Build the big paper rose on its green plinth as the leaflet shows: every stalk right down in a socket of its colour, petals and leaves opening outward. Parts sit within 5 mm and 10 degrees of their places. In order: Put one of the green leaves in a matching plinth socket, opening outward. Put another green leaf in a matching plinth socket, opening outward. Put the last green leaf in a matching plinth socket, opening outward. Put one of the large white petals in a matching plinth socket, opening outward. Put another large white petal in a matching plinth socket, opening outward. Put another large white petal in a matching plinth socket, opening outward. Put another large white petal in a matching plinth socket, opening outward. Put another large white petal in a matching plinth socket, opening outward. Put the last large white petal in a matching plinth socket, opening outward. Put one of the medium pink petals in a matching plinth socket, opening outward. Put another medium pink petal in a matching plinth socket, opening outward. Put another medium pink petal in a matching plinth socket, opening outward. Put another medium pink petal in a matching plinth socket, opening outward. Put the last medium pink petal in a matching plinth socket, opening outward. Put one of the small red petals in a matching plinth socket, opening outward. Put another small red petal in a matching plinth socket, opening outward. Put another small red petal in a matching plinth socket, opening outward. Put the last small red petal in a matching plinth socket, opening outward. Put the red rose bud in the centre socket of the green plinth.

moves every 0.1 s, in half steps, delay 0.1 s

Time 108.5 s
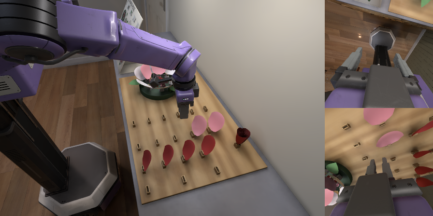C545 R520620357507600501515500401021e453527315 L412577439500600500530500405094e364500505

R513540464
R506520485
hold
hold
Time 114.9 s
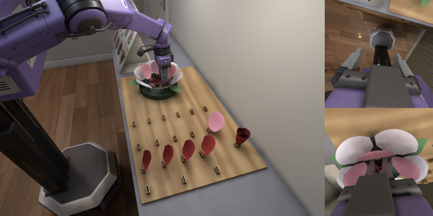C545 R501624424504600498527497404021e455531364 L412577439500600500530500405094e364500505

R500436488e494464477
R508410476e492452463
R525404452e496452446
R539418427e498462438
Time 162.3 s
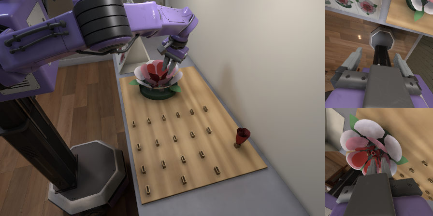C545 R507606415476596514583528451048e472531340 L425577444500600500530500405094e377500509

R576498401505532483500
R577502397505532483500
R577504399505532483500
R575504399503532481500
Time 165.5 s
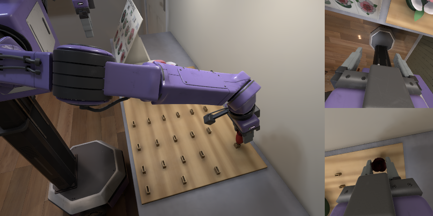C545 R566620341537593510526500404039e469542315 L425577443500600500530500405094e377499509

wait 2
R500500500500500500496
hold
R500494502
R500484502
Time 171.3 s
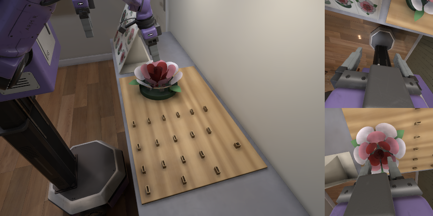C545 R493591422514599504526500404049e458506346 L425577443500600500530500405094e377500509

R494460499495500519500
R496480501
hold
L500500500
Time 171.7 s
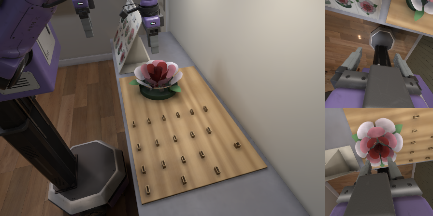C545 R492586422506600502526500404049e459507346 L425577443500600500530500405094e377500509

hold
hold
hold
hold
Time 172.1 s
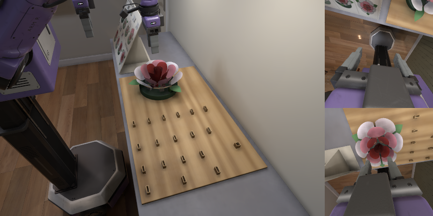C545 R492586422506600502526500404049e459507346 L425577443500600500530500405094e377500509

hold
hold
hold
hold
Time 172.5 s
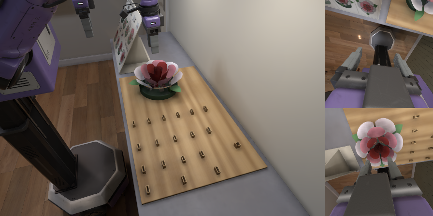C545 R492586422506600502526500403049e459507346 L425577443500600500530500405094e377500509

done
